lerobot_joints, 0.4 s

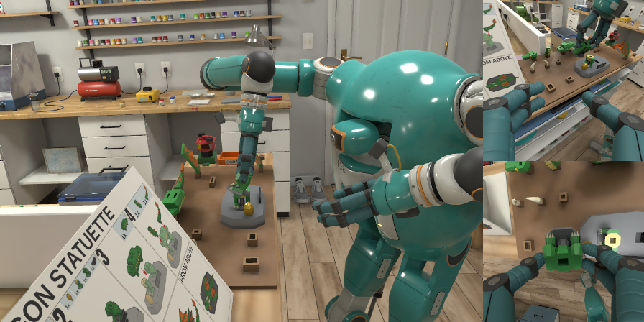R joints 96 52 -60 121 -96 92 29, 420 -56 1034, 27 12 -96, -46 -86 -23, 46, tips 0 -32 145, 12 32 146, -12 30 146. L joints 9 74 14 130 -64 51 -122, 383 202 1062, 36 -83 -43, -91 -41 4, 50, tips 0 34 146, 12 -33 147, -12 -33 147. Torso joints 466. Base. Camera 776 667 1372, -41 -84 -36, -89 45 -5
{"right_j1.pos": 96.3, "right_j2.pos": 51.8, "right_j3.pos": -59.8, "right_j4.pos": 121.2, "right_j5.pos": -95.6, "right_j6.pos": 91.8, "right_j7.pos": 29.4, "right_grip.pos": 36, "right_thumb_x.pos": 0.0, "right_thumb_y.pos": -31.8, "right_thumb_z.pos": 144.9, "right_index_x.pos": 11.5, "right_index_y.pos": 32.0, "right_index_z.pos": 146.5, "right_middle_x.pos": -11.5, "right_middle_y.pos": 30.5, "right_middle_z.pos": 146.1, "left_j1.pos": 9.1, "left_j2.pos": 73.8, "left_j3.pos": 13.6, "left_j4.pos": 130.0, "left_j5.pos": -64.2, "left_j6.pos": 51.1, "left_j7.pos": -122.0, "left_grip.pos": 40, "left_thumb_x.pos": 0.0, "left_thumb_y.pos": 34.3, "left_thumb_z.pos": 145.7, "left_index_x.pos": 11.5, "left_index_y.pos": -33.1, "left_index_z.pos": 146.6, "left_middle_x.pos": -11.5, "left_middle_y.pos": -33.1, "left_middle_z.pos": 146.6, "t1.pos": 466.3, "forward.pos": 0.0, "left.pos": 0.0, "turn_left.pos": 0.0}

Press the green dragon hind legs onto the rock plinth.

{"right_j1.pos": 95.4, "right_j2.pos": 56.9, "right_j3.pos": -59.0, "right_j4.pos": 124.8, "right_j5.pos": -92.1, "right_j6.pos": 93.2, "right_j7.pos": 11.4, "right_grip.pos": 25, "right_thumb_x.pos": 0.0, "right_thumb_y.pos": -2.2, "right_thumb_z.pos": 134.9, "right_index_x.pos": 11.5, "right_index_y.pos": 7.9, "right_index_z.pos": 139.9, "right_middle_x.pos": -11.5, "right_middle_y.pos": 6.6, "right_middle_z.pos": 139.2, "left_j1.pos": 9.2, "left_j2.pos": 73.9, "left_j3.pos": 13.6, "left_j4.pos": 130.0, "left_j5.pos": -64.2, "left_j6.pos": 51.1, "left_j7.pos": -122.0, "left_grip.pos": 40, "left_thumb_x.pos": 0.0, "left_thumb_y.pos": 34.4, "left_thumb_z.pos": 145.9, "left_index_x.pos": 11.5, "left_index_y.pos": -32.9, "left_index_z.pos": 147.0, "left_middle_x.pos": -11.5, "left_middle_y.pos": -32.9, "left_middle_z.pos": 147.0, "t1.pos": 466.3, "forward.pos": -0.1, "left.pos": 0.1, "turn_left.pos": 0.0}
